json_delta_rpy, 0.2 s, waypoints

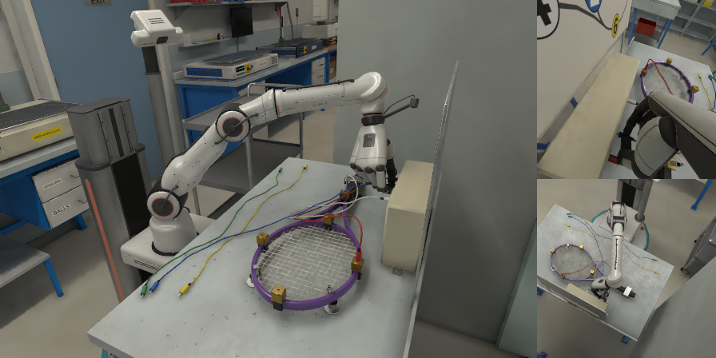R 738 231 117, 32 27 -91, -8 -95 -31, 0, tips 24 53 155, 27 78 157, 10 64 89, -14 61 79, -31 59 72. Base. Camera 870 -755 619, -43 79 -44, 89 46 -5

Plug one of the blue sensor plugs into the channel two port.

{"arm": {"position": {"x": 4.5, "y": 0.1, "z": 0.0}, "rotation": {"roll": -0.3, "pitch": 0.1, "yaw": 0.1}, "thumb": {"thumb_x": 2.9, "thumb_y": 17.0, "thumb_z": -9.1}, "index": {"index_x": 2.6, "index_y": -17.0, "index_z": -10.0}, "middle": {"middle_x": 0.0, "middle_y": 0.0, "middle_z": 0.1}, "ring": {"ring_x": -0.2, "ring_y": 0.4, "ring_z": -0.6}, "little": {"little_x": 1.1, "little_y": -0.9, "little_z": 1.1}}, "base": {"forward": 0.6, "left": 0.2, "turn_left": 0.0}}
